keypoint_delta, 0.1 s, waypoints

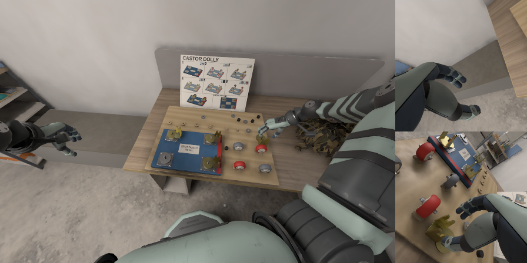R 336 513 374, 0 100 0, -98 0 18, 46, tips 13 10 104, 20 69 106, 5 68 106, -9 33 55. L -375 343 213, 0 100 0, 39 0 -92, 45, tips 12 -10 105, 19 -68 105, 5 -68 106, -8 -34 55. Base. Camera 594, 0 79 61, 100 0 0

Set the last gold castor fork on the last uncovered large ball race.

R500510500496500501504500499t500501500i500500499m500500500r500500499 L500500500502501497497500505t500501500i500499500m500499500r500500500 B500500500
